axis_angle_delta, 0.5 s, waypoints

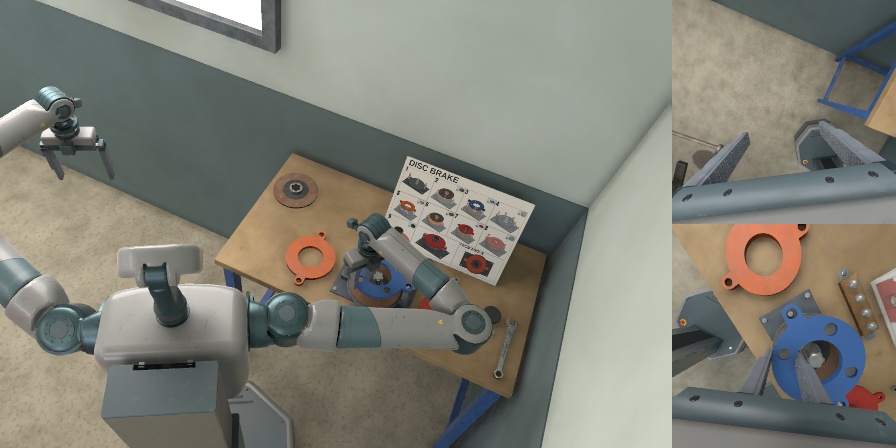R 309 -474 103, -1 0 -100, 38 -92 -1, 42. L 595 322 270, 0 0 -100, 0 -100 0, 128. Base. Camera -464 -218 1442, 59 -12 -80, -8 -99 8

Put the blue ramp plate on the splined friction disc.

right position: 0.0 0.0 -0.9; rotation: -0.93 -0.37 0.00 1.5; gripper: 2.5
left position: 0.0 0.1 0.0; rotation: -0.77 -0.64 0.05 0.1
base: 0.0 0.1 0.0
